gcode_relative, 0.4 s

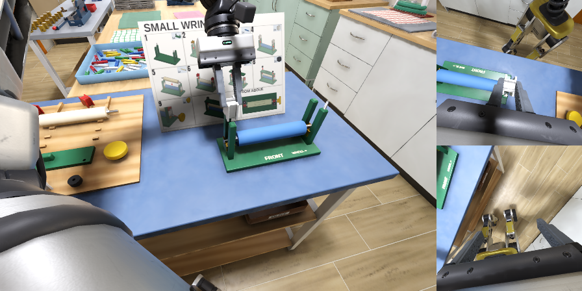R 297 -168 1120, 0 0 -100, 0 -100 0, 110. L 415 203 1038, -40 -41 -82, -71 70 0, 23. Base. Head 32 47. Camera 108 42 1270, 58 36 -73, 53 -85 0

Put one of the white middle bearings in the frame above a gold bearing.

T2 G91 G1 X-0.1 Y-0.4 Z-30.3 A0.0 B0.0 C0.0 S9.3
